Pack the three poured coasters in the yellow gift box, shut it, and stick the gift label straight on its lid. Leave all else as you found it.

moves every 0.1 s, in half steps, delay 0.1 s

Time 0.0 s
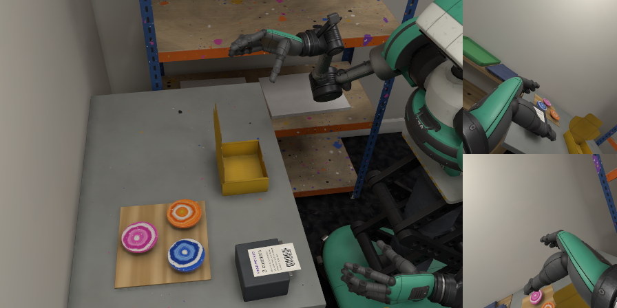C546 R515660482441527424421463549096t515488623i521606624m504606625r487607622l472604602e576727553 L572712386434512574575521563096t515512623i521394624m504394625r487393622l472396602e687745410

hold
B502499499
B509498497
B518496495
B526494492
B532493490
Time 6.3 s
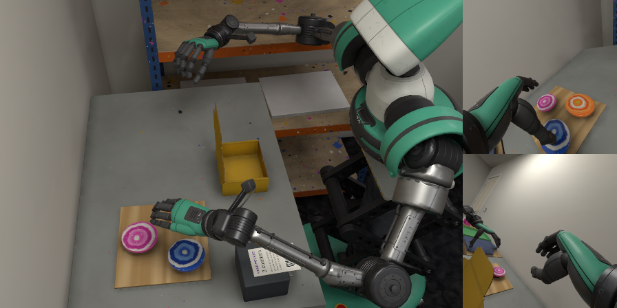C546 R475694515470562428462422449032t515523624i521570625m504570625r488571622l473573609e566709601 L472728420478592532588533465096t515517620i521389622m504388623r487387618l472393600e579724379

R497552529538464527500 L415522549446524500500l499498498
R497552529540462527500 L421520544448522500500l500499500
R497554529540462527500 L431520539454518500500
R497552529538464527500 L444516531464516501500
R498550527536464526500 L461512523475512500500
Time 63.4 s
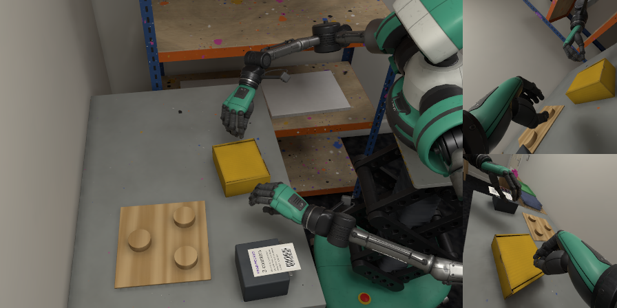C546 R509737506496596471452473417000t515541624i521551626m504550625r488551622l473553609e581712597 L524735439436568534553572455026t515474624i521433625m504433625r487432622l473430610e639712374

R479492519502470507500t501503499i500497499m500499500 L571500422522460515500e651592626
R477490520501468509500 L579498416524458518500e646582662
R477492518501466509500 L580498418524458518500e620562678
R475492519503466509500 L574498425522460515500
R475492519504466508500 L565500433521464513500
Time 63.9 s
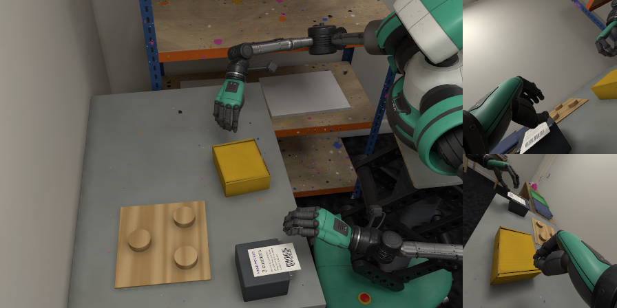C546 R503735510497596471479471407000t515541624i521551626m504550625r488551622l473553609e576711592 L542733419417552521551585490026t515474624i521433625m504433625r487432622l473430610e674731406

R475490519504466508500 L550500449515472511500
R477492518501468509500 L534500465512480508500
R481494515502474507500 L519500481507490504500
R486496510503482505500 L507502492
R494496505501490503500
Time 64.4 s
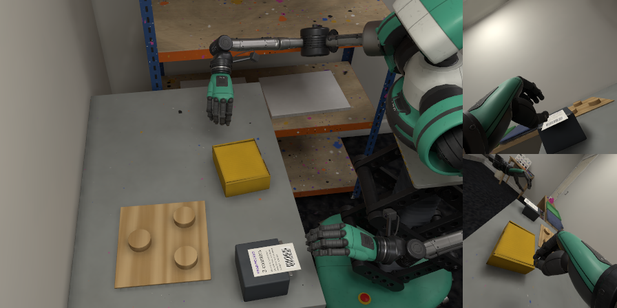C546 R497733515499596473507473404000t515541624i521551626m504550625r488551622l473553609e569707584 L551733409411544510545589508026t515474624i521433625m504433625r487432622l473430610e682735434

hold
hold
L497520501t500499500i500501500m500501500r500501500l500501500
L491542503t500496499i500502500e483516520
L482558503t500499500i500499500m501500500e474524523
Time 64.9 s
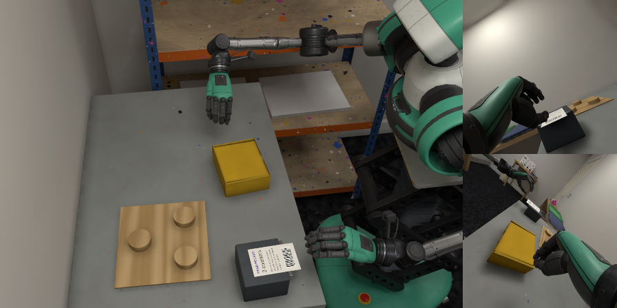C546 R497733515499596473510473404000t515541624i521551626m504550625r488551622l473553609e567706582 L550736409411544510545589508025t515473624i521433625m504433625r487433622l473431610e681736435

L478558503t500498500i500502500m500502500r500504500l500503500e469526518
L473542498t500497500i500504500m500505500r500506500l500506500e470524503
L466522495t500496500r500506500e471522487
L464508493t500496500i500505500m500505500r500506500l500506500e474518477
L467504492500498500500t500497500i500505500m500505500r500506500l500506500e478514476
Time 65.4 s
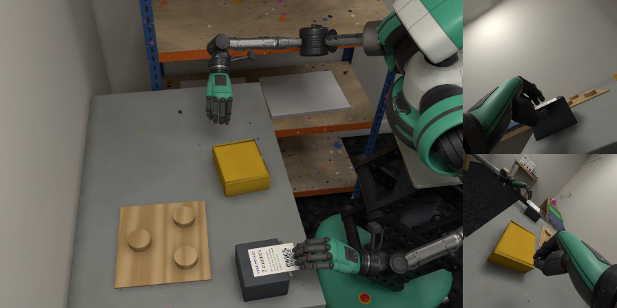C546 R497733515499596473510473404000t515541624i521551626m504550625r488551622l473553609e567706582 L543746409411544510545589508016t515469624i521438625m504438625r487439622l473437610e673742438

L480502496t500497500i500505500m500505500r500506500l500506500e486508485
Lt500497500i500505500m500505500r500502499l500506499e495502496
Lt500496500i500505500m500505500l500505499
Lt500496500i500505500m500501500
L500504500t499496500i500505500m500500499
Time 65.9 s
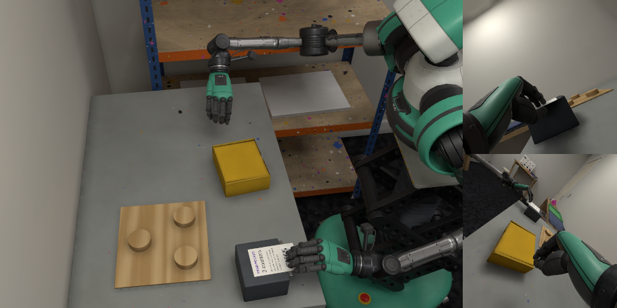C546 R497733516499596473510473404000t515541624i521551626m504550625r488551622l473553609e567706582 L540746408410543510544589508004t516464624i521445626m504444626r487444622l473446609e670744434

R498500499 Lt499496500i500502500
Lt500496500i500501499
Lt501496498i500505498m500502499l500503500
Lt501491497i499509497m500504499
Lt502487495i499511496m500505498r501502499
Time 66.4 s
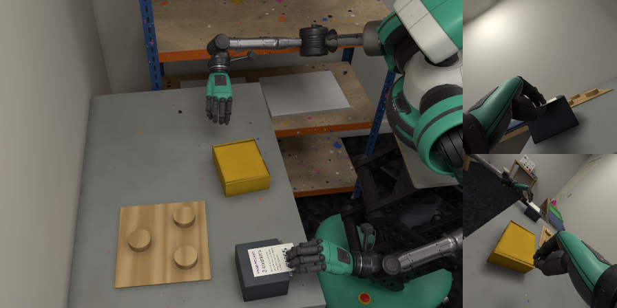C546 R497733516499596473510473404000t515541624i521551626m504550625r488551622l473553609e567706582 L540746408410543510544589508001t515461624i521446626m504443625r487443622l473448609e670744435

L500502500
L504494499m501505498
L510484501t501489496
L514472502i499511496
L516460503
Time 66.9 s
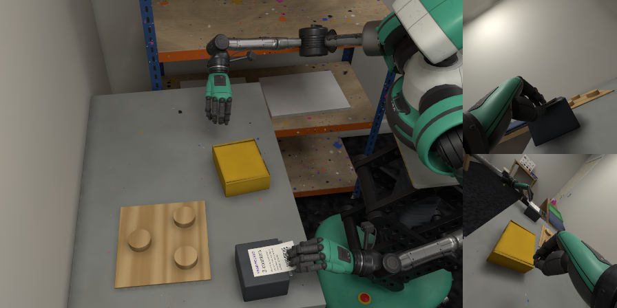C546 R496733515499596473510473404000t515541624i521551626m504550625r488551622l473553609e567706582 L540745408411544510544589509000t515458623i521448626m504445625r488445621l473450609e671743434

L511444504t501494498i499508497m500502499r500499500l500501500
L506436508
L498440527
L489454549i499507498
L478472575499498502500
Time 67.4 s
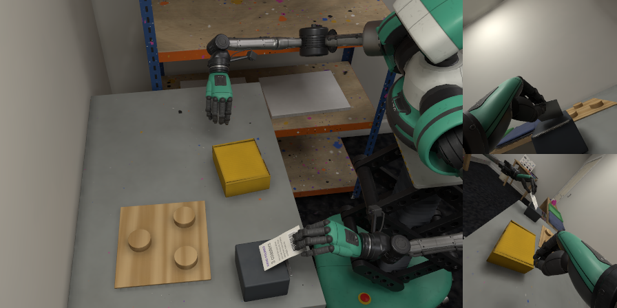C546 R497733515499596473510473404000t515541624i521551626m504550625r488551622l473553609e567706582 L542731412411544510545589509000t515459624i521448626m504445625r488444621l473450609e676738426

L470490593500496500500
L465500602500496500500
L465502604t502491497i500507497e463528505
L465502604500498500500t502490496
L467502605t503488495i499508496m500503499e449534509
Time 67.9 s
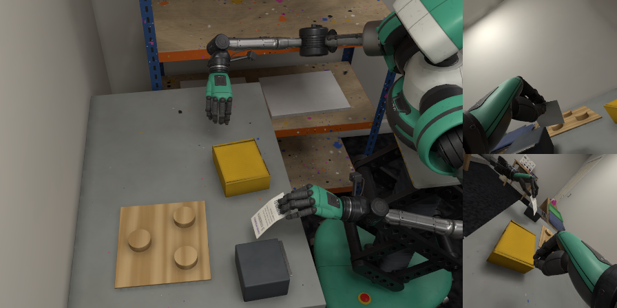C546 R497733515499596473510473404000t515541624i521551626m504550625r488551622l473553609e567706582 L534729437410544507544589510000t515459624i521449626m504445625r488444621l473450609e671741425

L467500605500498500500t502489496e441532502
L465502602500498500500i499509496e433532506
L465502602500498500500e425530506
L467502603e414528500
L467500605500498500500e404524499
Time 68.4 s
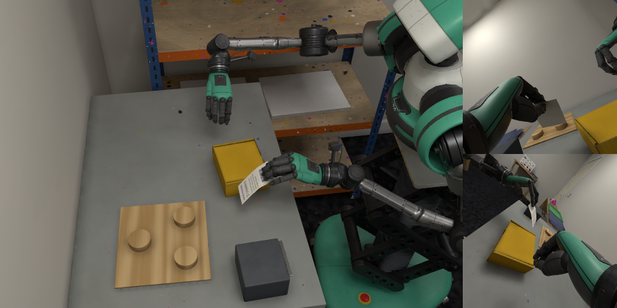C546 R497733515499596473510473404000t515541624i521551626m504550625r488551622l473553609e567706582 L525729464410544504544589511000t515458623i522449625m504445625r488444621l473450609e655750428

L465502602e397520507
L466500600503498499500e397512514
L470500593e400506519
L476498574500500500500e417500516
L484502551e442498511
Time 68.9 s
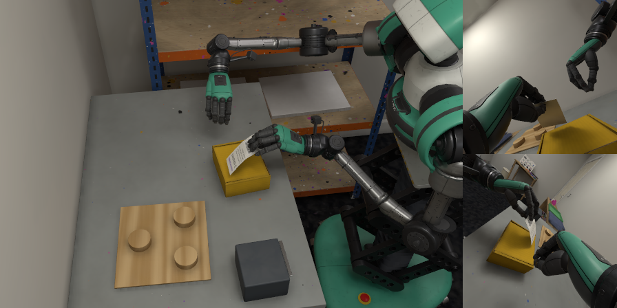C546 R497733515499596473510473404000t515541624i521551626m504550625r488551622l473553609e567706582 L517729490410544502544589512000t515458623i522449625m504445625r488444621l473450609e629754431

L492500527500500500500e468496507
hold
L502498501
hold
R501500496
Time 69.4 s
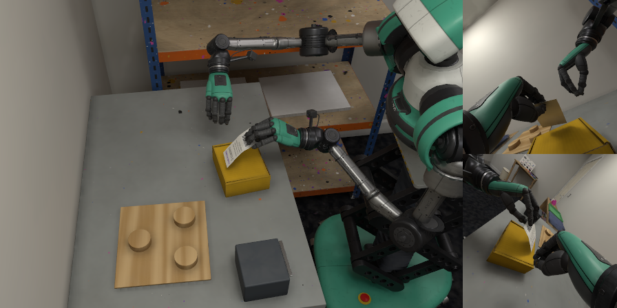C546 R497733515499596473510473404000t515541624i521551626m504550625r488551622l473553609e567706582 L515729495410544502543589512000t515458623i522449625m504445625r488444621l473450609e621754433

R502506480 L498504499504498499500e494500498
R505510458 L498508499508494501500e490498499
R507518431 L498510499510492503500t503489496e487498500
R509522413 L497508497511492504500e487498502
R509526413 L497510497511494504500
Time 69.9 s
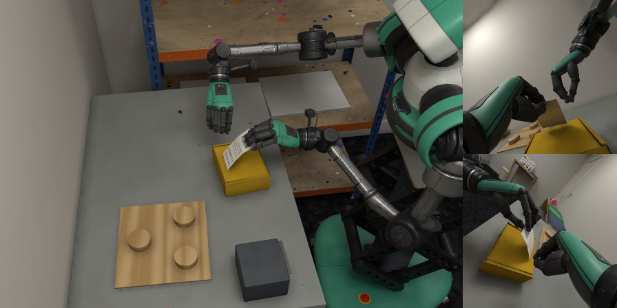C546 R498736505499596473510473404000t515541624i521551626m504550625r488551622l473553609e566707578 L515731495410543500542589519000t515458623i522449625m504445625r488444621l473450609e619754433

R507526425 L498512499511494504500
R507530446 L504518501510494501500
R507532464499500502500 L510526503508494501500
R505532478e501508490 L515534505504496501500
R505530485e500506494 L519540506
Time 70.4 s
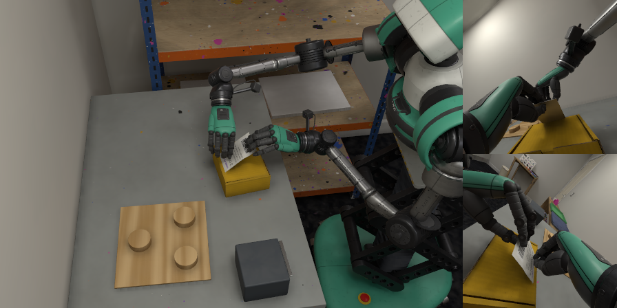C546 R499744489498596473510473404000t515541624i521551626m504550625r488551622l473553609e564711569 L515736495409541500539587529000t516458623i522449625m504445625r488444621l473450609e619754435

R503518490 L518540504
R501508496 L516536503
R500500500 L510522503
hold
hold
